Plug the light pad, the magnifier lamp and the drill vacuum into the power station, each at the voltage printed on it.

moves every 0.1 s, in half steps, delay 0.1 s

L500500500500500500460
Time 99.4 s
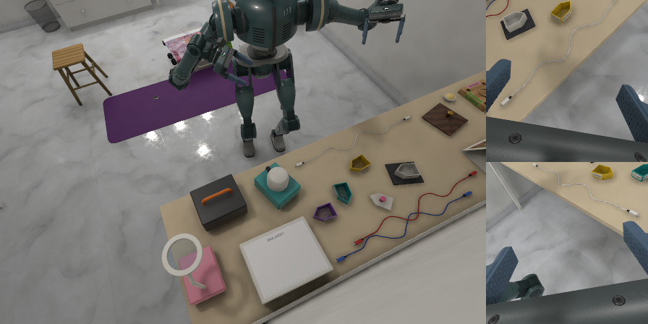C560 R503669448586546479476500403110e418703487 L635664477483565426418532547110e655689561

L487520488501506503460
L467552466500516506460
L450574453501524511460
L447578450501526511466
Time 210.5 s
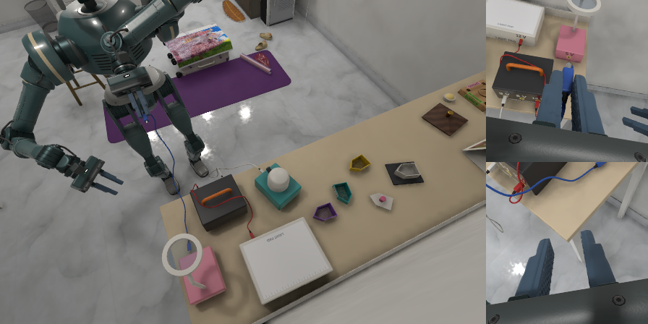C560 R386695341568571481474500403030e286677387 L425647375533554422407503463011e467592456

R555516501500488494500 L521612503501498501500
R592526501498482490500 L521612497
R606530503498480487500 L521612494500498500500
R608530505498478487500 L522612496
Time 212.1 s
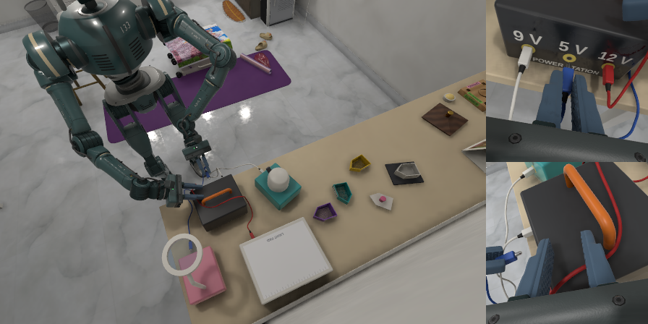C560 R455719345583553514517500401030e350684384 L456732368534555423409500460011e478653452

R499512499 L505526491e491514495
Le497502497
hold
hold
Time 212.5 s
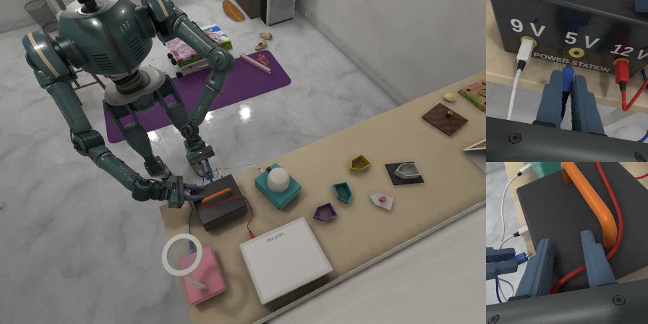C560 R455719345584553514517500401030e350684385 L456734367533555423408500460011e477655452

R499504501
hold
hold
hold
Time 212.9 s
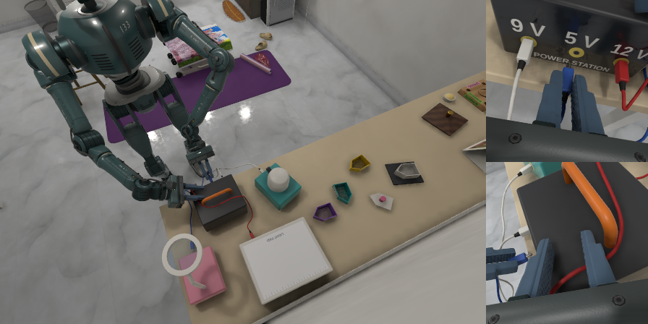C560 R455719345584553514517500401030e350684385 L456734367533555423408500460011e477655452

hold
hold
hold
R499512499 L498500490
R499520499 L497502482
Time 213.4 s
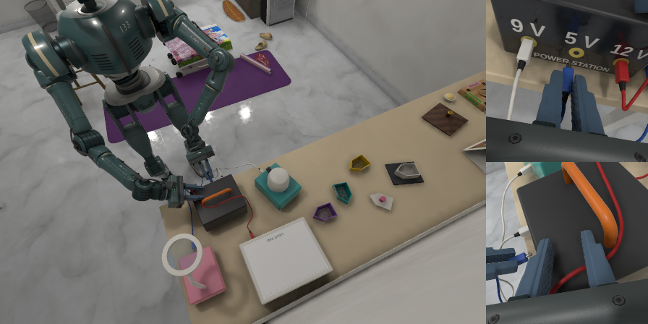C560 R455719345584553514517499401030e351684385 L456734367533554423408500460011e477655451

R497522500 L499502480
L502502483
L505502483
L506502484
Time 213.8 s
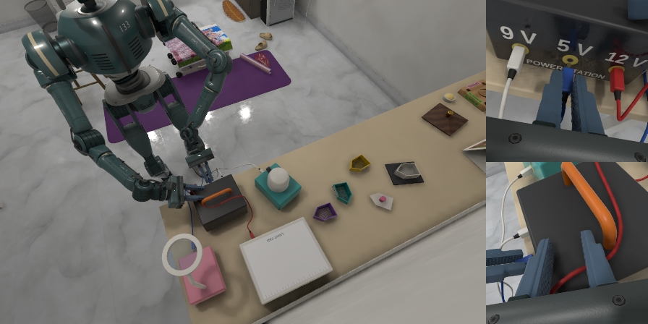C560 R455719345585551514517499401030e351684385 L456734363534554423408500460011e475656450

L508500485
L509500484
L509500481
L510500480
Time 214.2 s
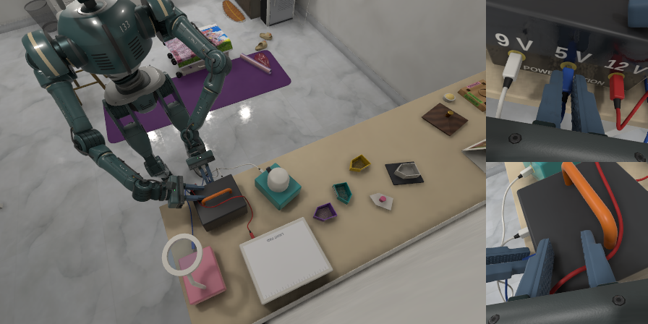C560 R455719346585551514517499401030e351684385 L457734361533555424408500460011e474656449

hold
L509500484
hold
hold
L504500496
